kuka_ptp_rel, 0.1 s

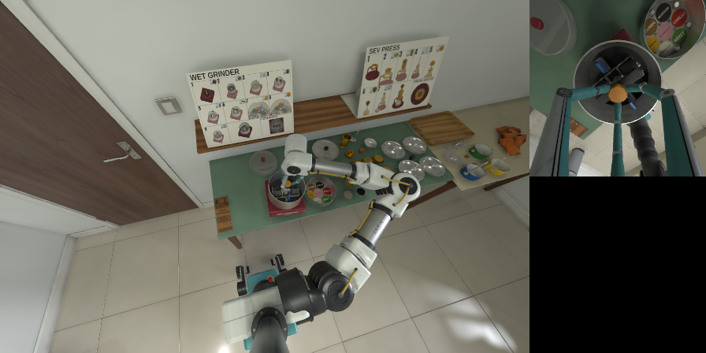R joints 117 60 -96 126 106 -94 -128, 487 -235 215, 0 0 -100, -97 -25 0, 31, tips 0 -22 199, 19 12 199, -18 10 199. Torso joints 287. Base. Camera 118 -24 1015, 48 -12 -87, -25 -97 0

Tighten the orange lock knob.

PTP_REL {A1 0.25, A2 0.07, A3 -0.29, A4 0.06, A5 0.02, A6 0.20, A7 11.20}
GRIP(15.7)
SET_thumb({thumb_x 0.0, thumb_y 2.1, thumb_z -1.0})
SET_index({index_x -2.3, index_y -1.0, index_z -1.0})
SET_middle({middle_x 2.8, middle_y -2.1, middle_z -1.0})
